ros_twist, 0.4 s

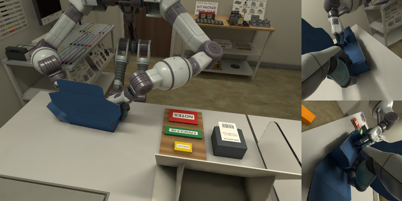R 699 -111 38, 44 -1 -90, 4 100 1, 0, tips 25 46 133, 28 64 135, 9 55 78. L 674 108 31, 1 -1 -100, -8 100 -1, 34, tips 22 -31 153, 30 -85 155, 6 -86 154. Base. Camera 1353 363 681, -79 -11 -61, -16 99 3

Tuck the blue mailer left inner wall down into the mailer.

right_twist: {linear: {x: 0.000, y: 0.000, z: 0.000}, angular: {x: 0.00, y: 0.00, z: 0.00}}
right_gripper: {position: 0.000}
right_thumb: {thumb_x: 0.000, thumb_y: 0.000, thumb_z: 0.000}
right_index: {index_x: 0.000, index_y: 0.000, index_z: 0.000}
right_middle: {middle_x: 0.000, middle_y: 0.000, middle_z: 0.000}
left_twist: {linear: {x: 0.020, y: 0.027, z: 0.156}, angular: {x: -0.07, y: 0.00, z: -0.20}}
left_gripper: {position: 0.040}
left_thumb: {thumb_x: 0.000, thumb_y: 0.003, thumb_z: 0.000}
left_index: {index_x: 0.000, index_y: -0.002, index_z: 0.000}
left_middle: {middle_x: 0.000, middle_y: -0.006, middle_z: 0.001}
cmd_vel: {linear: {x: 0.000, y: 0.000}, angular: {z: 0.000}}
